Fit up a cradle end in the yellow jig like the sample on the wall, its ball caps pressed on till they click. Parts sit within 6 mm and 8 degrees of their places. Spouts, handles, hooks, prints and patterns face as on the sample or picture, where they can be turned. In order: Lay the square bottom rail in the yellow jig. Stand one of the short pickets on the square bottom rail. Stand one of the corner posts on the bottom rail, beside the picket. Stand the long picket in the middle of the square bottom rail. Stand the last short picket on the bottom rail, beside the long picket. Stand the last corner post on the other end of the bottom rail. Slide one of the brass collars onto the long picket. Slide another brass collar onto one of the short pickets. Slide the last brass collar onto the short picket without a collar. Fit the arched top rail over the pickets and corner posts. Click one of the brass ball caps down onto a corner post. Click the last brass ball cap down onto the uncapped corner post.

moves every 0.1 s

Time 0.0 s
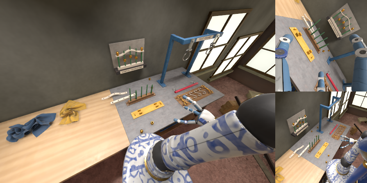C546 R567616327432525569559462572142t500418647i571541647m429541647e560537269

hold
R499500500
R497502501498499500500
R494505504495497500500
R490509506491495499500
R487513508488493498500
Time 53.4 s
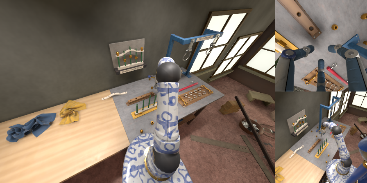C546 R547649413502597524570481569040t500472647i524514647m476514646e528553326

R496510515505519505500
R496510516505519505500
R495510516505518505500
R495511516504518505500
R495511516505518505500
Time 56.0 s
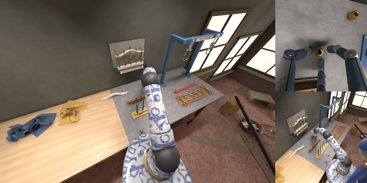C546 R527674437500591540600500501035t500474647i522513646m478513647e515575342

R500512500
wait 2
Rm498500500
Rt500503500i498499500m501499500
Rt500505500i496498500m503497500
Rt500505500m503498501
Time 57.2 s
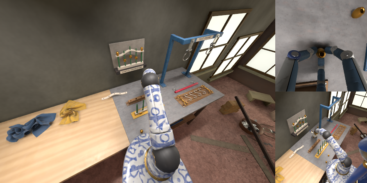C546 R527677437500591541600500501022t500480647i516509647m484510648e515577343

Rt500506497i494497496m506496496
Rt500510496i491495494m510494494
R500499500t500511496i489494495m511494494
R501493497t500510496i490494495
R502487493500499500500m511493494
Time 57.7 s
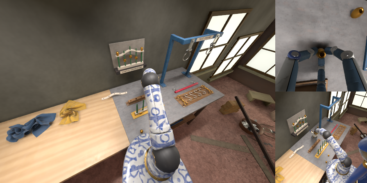C546 R527675436500591541600500501020t500483646i515509646m485510646e516576342

R505482480500496500500i490493495
R509479467499494500500
R510475457499492500500
R509473453499491500500
R507471452499491500500
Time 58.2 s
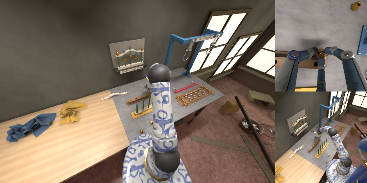C546 R530663418495591541599499513020t500483646i515509646m485510646e522558330

R505469453498490500500
R503467455498490500500
R502465456498490500500
R500463458499490501500
R498462459499490501500
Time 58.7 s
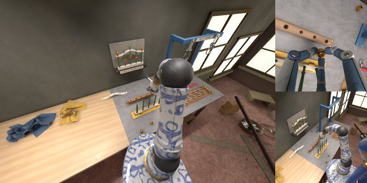C546 R531645395488591539595500531020t500483646i515509646m485510646e528541308

R495461460499490500500
R494460461499490500500
R492461462499491501500
R491463462499492501500
R490470463500493500500
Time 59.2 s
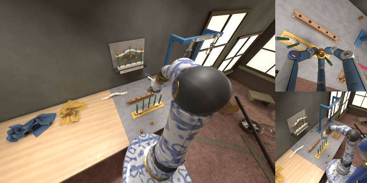C546 R527626376482591537589499545020t500483646i515509646m485510646e529532283

R491480465500493500500
R494497476
R497508487499497501500i491493495m510492494
R499509496
R500504498
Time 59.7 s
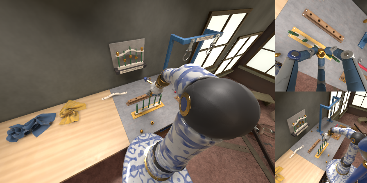C546 R524626367479591535586500551020t500482646i516509646m485509646e530531272

hold
hold
R500503501
R499508501
R499512500
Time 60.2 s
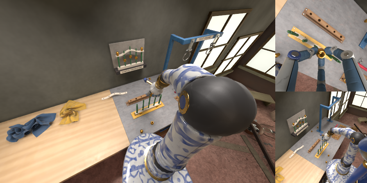C546 R524628367479591535586500551020t500482646i516509646m485509646e529531273

R500515499
R500520500
R500525500
R500530500
R500533500
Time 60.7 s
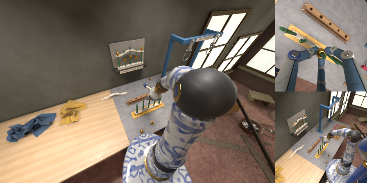C546 R524641367479591535586500551020t500482646i516509646m485509646e529532280

R500532500
R500528500
R500521499
R501515499500500499500
hold
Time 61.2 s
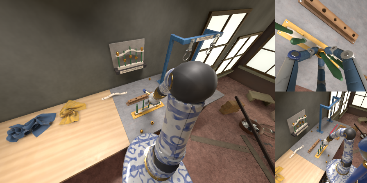C546 R524652367480591535586500551019t500482646i516509646m485509646e529534291

R500502500
Rt500509496i490493495m508491495
hold
Rt500507497i493495496m506494496
Rt500503499i497498499m502498499
Rt500499500i500501500m500501500
Ri501501500m499501500
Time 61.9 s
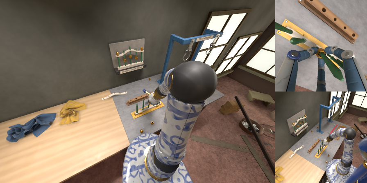C546 R524652367480591535586499551022t500481647i517509646m485510646e529534291

Rt500498500i502501500m498501500
Rt500498500i502501500m497501500
Rt500497500i502501500m497501500
R500500500t500498500
R500498500t500497500i502501500m498501500
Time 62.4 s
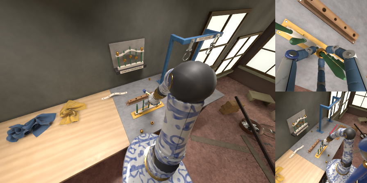C546 R524653367480591535586500551028t500478647i520511646m482511646e529534291

R500490500t500497500i502502501m497501501
R500478500
R500463500i501501500
R500452500
R500448500
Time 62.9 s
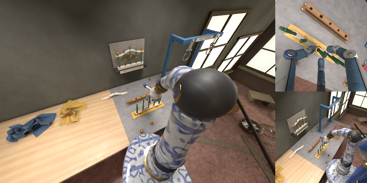C546 R524636367480591535586499551033t500475647i521512646m479512647e529532280

R500451500
R500467501
R500483501
R500494501
Rm499500500
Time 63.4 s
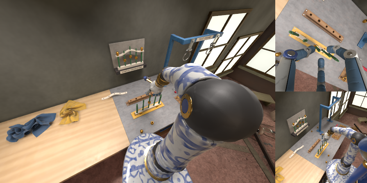C546 R524624367480591535586499551033t500475647i521512646m479512647e530531271

hold
hold
B500498500
B501494502
B502487503
B502480505
